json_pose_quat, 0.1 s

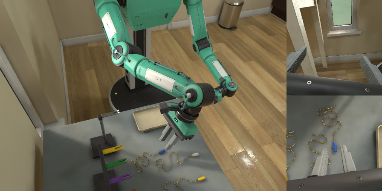R 819 -292 906, 2 -45 -89, -100 -4 0, 26. L 514 100 652, -11 -99 -9, -96 13 -27, 110. Camera 1147 -529 1539, -63 29 -72, 41 91 0
{"right": {"position": [0.819, -0.292, 0.906], "rotation": [0.161, 0.700, -0.675, 0.168], "gripper": 0.026}, "left": {"position": [0.514, 0.100, 0.652], "rotation": [0.438, 0.413, -0.611, 0.514], "gripper": 0.110}}

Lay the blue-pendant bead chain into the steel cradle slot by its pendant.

{"right": {"position": [0.820, -0.293, 0.900]}, "left": {"position": [0.514, 0.100, 0.651]}}
